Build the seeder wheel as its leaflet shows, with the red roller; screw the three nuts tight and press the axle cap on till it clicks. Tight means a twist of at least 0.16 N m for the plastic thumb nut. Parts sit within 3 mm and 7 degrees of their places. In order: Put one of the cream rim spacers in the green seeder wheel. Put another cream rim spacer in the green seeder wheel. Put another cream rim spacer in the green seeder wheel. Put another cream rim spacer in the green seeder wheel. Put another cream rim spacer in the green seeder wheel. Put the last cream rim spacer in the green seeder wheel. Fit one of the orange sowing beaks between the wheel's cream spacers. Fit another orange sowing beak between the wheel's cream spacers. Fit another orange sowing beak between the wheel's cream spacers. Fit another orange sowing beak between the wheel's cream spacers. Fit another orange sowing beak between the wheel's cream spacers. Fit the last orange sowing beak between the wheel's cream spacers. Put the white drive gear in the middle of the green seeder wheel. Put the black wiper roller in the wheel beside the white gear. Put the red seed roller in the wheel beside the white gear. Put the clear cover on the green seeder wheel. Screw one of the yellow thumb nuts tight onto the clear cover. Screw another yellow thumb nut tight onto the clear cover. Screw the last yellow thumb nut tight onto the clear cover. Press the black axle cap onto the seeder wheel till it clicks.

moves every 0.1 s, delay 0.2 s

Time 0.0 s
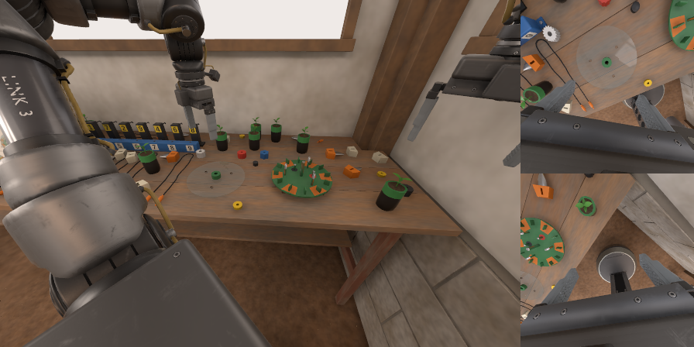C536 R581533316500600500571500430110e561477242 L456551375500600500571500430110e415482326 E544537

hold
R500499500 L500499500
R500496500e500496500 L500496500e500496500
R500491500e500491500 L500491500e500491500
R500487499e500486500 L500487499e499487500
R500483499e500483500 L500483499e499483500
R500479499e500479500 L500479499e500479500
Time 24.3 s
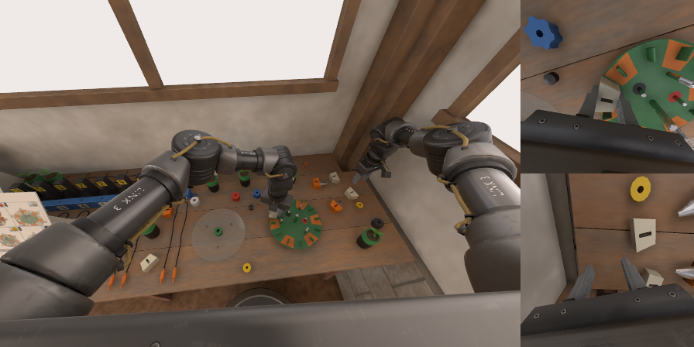C549 R617662378500600500407500463050e608563323 L514664337500600500592500460031e461569323 E497550

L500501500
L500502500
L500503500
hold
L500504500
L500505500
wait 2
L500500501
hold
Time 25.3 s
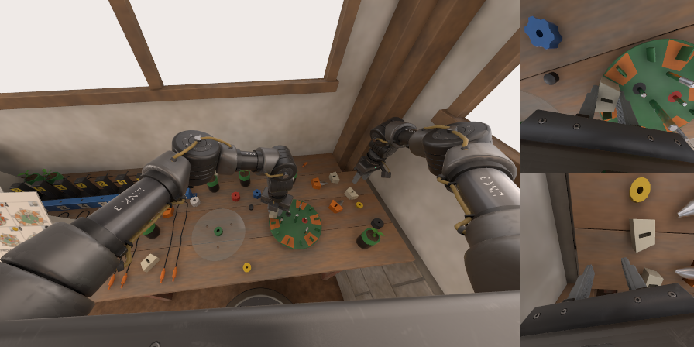C549 R617662378501600500407501463050e608563323 L514664338500600500592500460031e462569324 E497550

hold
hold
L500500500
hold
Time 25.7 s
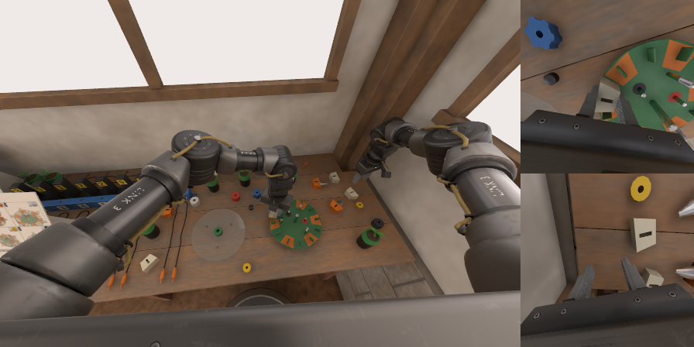C549 R617662378500600500407500463050e607563323 L514663338500600500592500460031e461569323 E497550

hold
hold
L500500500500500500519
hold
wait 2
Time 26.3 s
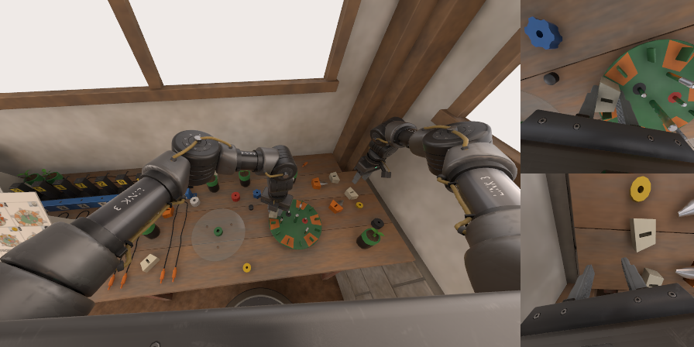C549 R617662378501600500407500463050e608563323 L514664338500600500592500460031e461569323 E497550

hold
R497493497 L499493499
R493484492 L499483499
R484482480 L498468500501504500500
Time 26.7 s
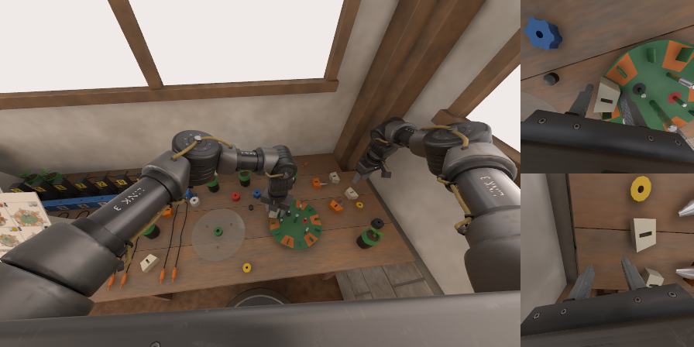C549 R617662378501600500407500463050e607563323 L514664338500600500592500460050e461569323 E497550

R473488467 L496456500501511500500
R471498465 L483453500501520499500e476456511
R477506473500500501500 L463459500500526499500
R486512484e506503495 L444474500500527499500e444463510
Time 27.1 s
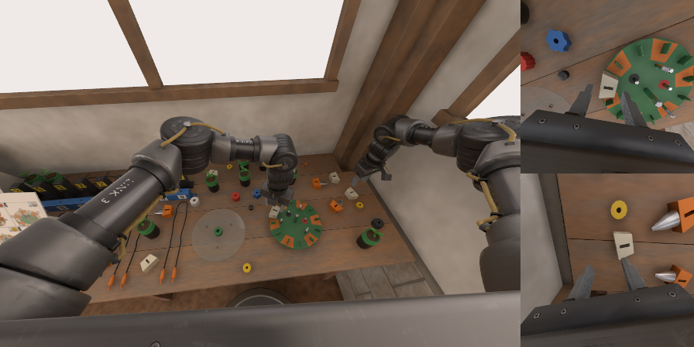C549 R611657371501600500407501463050e617556318 L514653338500600501589500454050e458561325 E497550

R493513494e500507500 L434489501500526499500
R497509499 L430498501501525499500
L430500500501524499500
L431500499501524498500
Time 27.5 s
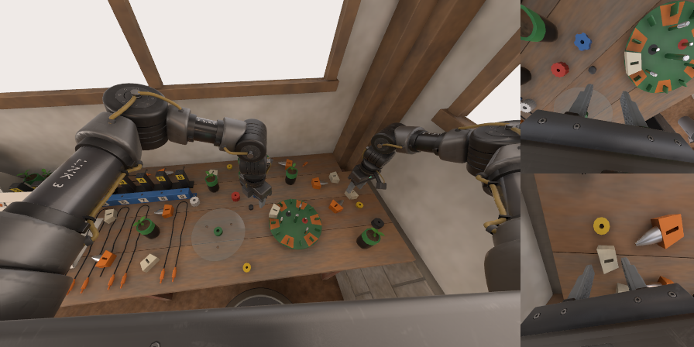C549 R605661364500600500407500463050e621557315 L492641338502600502564500424050e439547330 E497550

L431500498500524498500
L430501499500524498500
L432500500500524498500
L431500500500524498500
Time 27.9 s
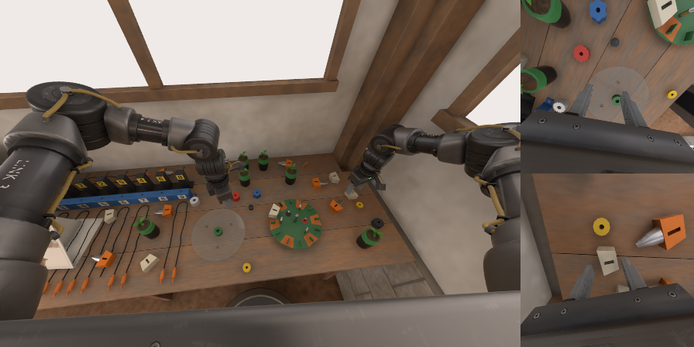C549 R605662364500600500407500463050e621558315 L465641338506600502536500407050e410544327 E497550

L432500500500524498500
L431500499500524499500
L432500499500524498500
R500500500 L432500499500524498500e460493467
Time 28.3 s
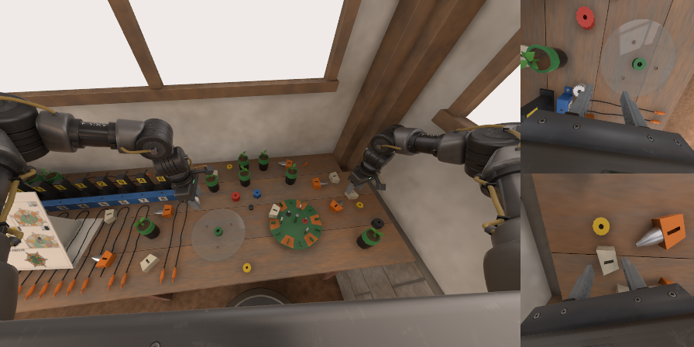C549 R605662364500600500407500463050e621558315 L441641338509600500508500400050e385543316 E497550

L432500499500524498500
L432499500500524499500
L432500499499524498500
L433500499499524498500e479506476
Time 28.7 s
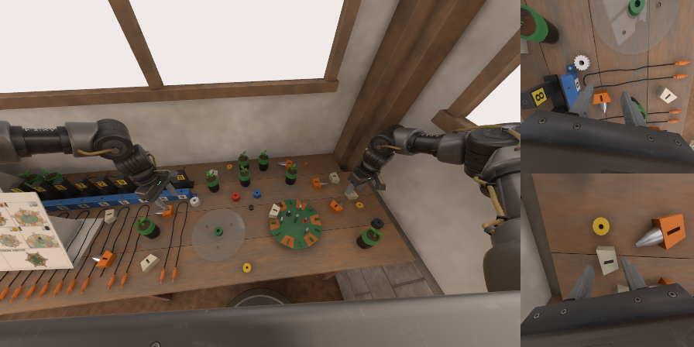C549 R605662364500600500407500463050e621558315 L411641338512599497471500404050e368541303 E497550

L432500498499524499500e482507479
L432500499499524499500e487506485
L431500499499524499500e494506492
L432500499499524499500e501503500
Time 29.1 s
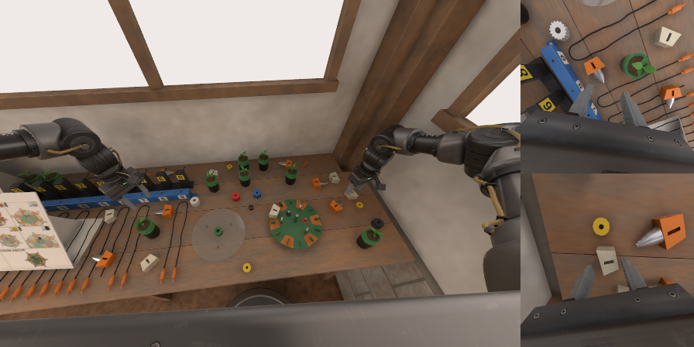C549 R605662364500600500407500463050e621558315 L384641337512599491442500418050e359543293 E497550

L433500499499524499500
L437499500499523500500
L444499500499520500500e513509516
L457500500499516500500
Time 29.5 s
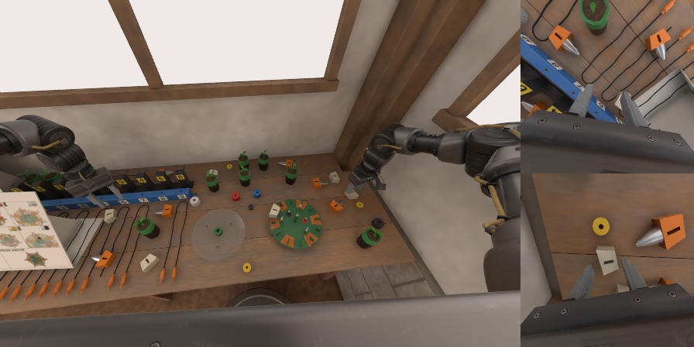C549 R605661364500600500407500463050e621558315 L357640337511598486419501441050e358543292 E497550

L471501500499511500500
L484500500499506501500
hold
L500499500500501501500
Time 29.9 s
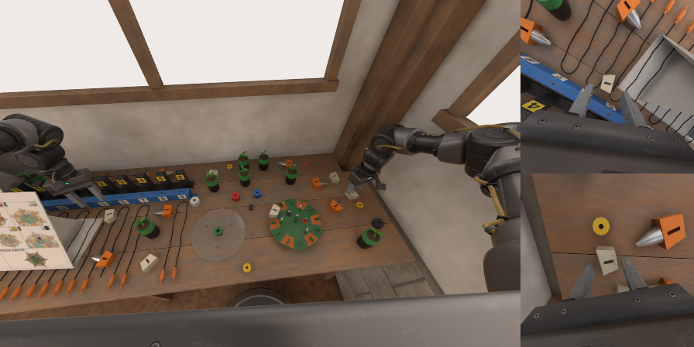C549 R605662364500600500407500463050e621558315 L341641337509598483409501458050e362547298 E497550

L501500500
hold
hold
R499507499
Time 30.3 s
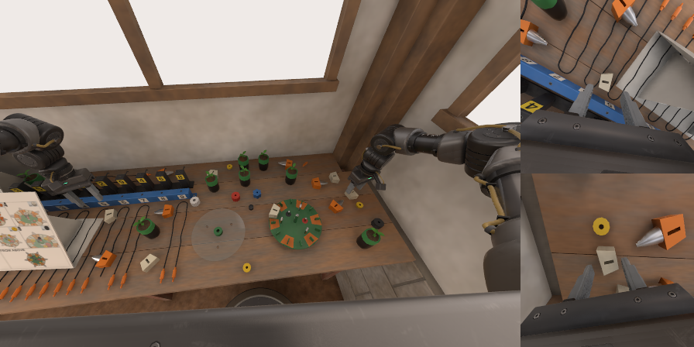C549 R605662364500600500407500463050e621558315 L340640337508598482409500459050e363547299 E497550

R499515497
R499519497
R499517499
R500511500
hold
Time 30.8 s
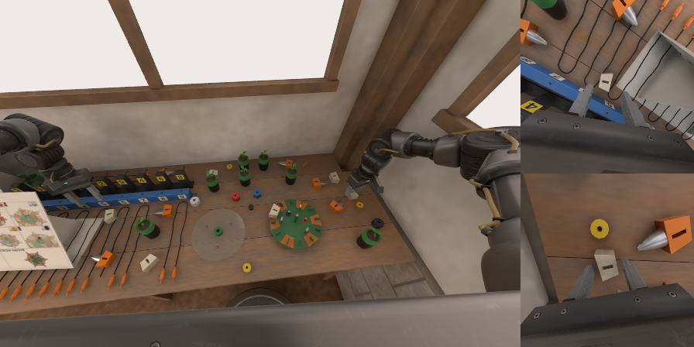C549 R605666363500600500407500463050e620561315 L341641337508598482409500459050e363547299 E497550

hold
hold
R500500500500500500460
R500500500500500500460
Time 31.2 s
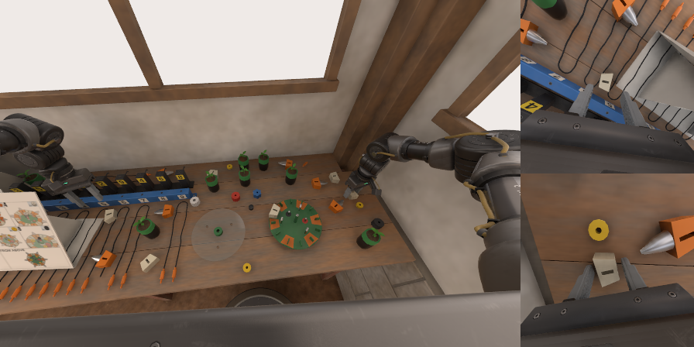C549 R605669363500600500407500463050e620563316 L341641337508598482409500459050e363547299 E497550

R499500500500500500460
R500500500500500500464
hold
hold
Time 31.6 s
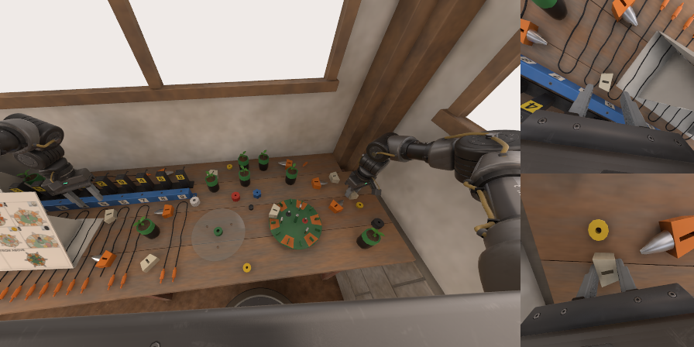C549 R604669363500600500407500463031e620563316 L341641337508598482409500459050e363547299 E497550

R500494499 L500505500
R500483499 L500514500
R499468500500503500500 L500526499e504523504
R499453500499507500500 L500537498e506530506
R490447492499512500500 L500539498e508533506
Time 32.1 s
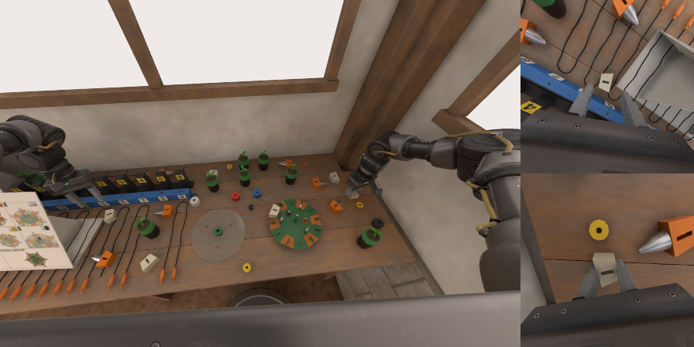C549 R605667363500600500407500463031e620561315 L340643337508598482409500459050e363549299 E497550

R476451478499518500500 L500533499e509529505
R462466465499521500500 L501523500e508522504
R453483456500520500500 L500515500
R447495452499519500500 L500509500
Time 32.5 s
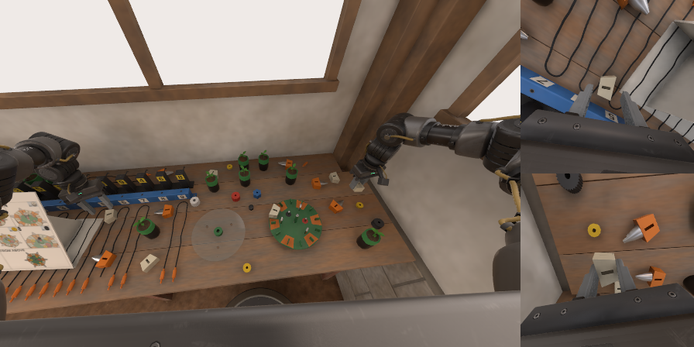C549 R601648359500600500403500477031e626550311 L341657336508598482409500459050e367561301 E497550

R446500450499518501500e493504508
R445501451499519501500e484505514
R444501450499519501500e476501520
R447505452499519500500e466500526 L500500500
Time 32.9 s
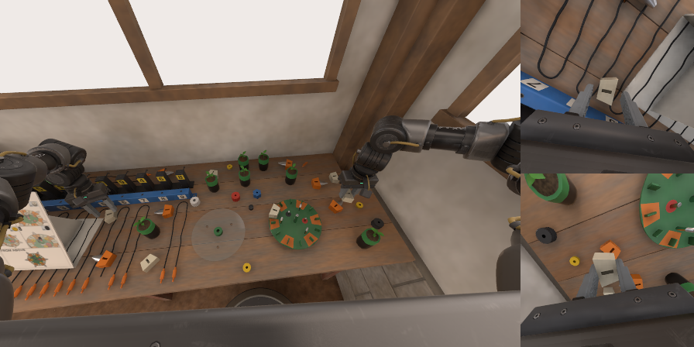C549 R584644345501600500400501501031e626550311 L341661337508598482409500459050e368565303 E497550

R452512456499518500500e463508526
R464520466499516500500e467516521
R480526481500513501500
R493525492500508501500
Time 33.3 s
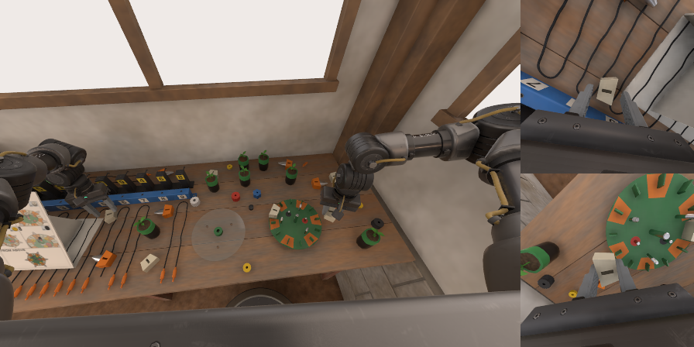C549 R561646324501600500404500529031e615551320 L341661337508598482409500459050e369565303 E497550

R499519498
R500511500500501500500
R500505500
hold
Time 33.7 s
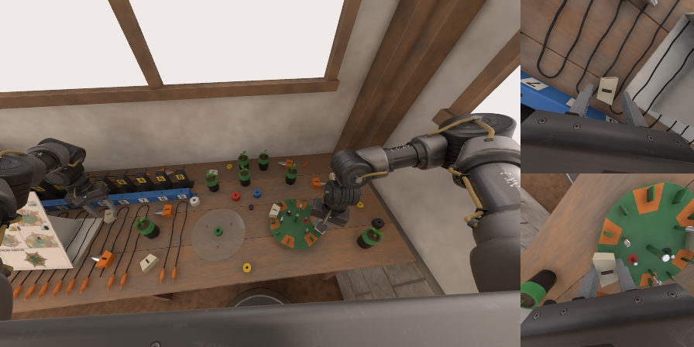C549 R555654319500600500409500541031e609558323 L341661337508598482409500459050e368565302 E497550

hold
hold
hold
hold
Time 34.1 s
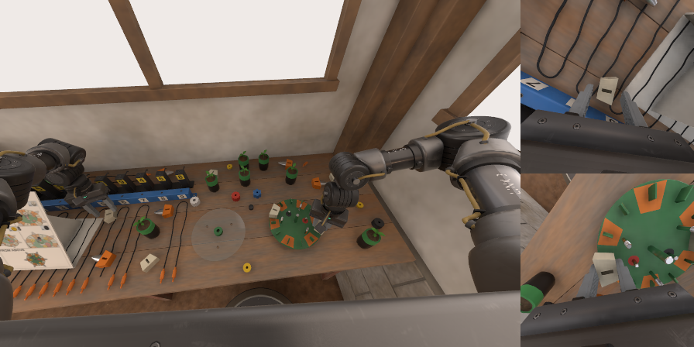C549 R555656319500600500409500541031e610559323 L341661337508598482409500459050e369565302 E497550

hold
R499501498 L500502499
R498503497500501500500 L501505499
R499505497 L501506499
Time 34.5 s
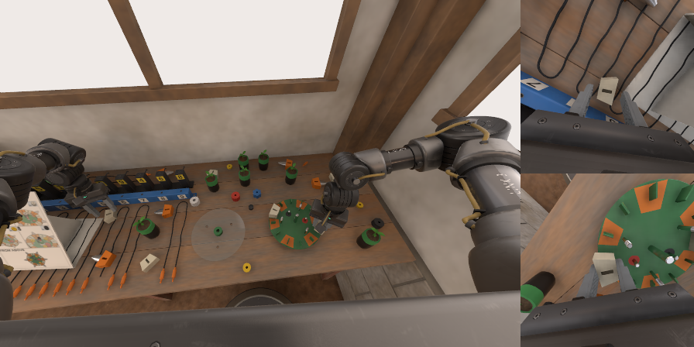C549 R555656319500600500409500541031e609559323 L341661337508598482409500459050e368565302 E497550

R500505499500501500500 L501506500
R500506500 L500506500501500500500
R500506500 L500506500
R500506500 L500506500
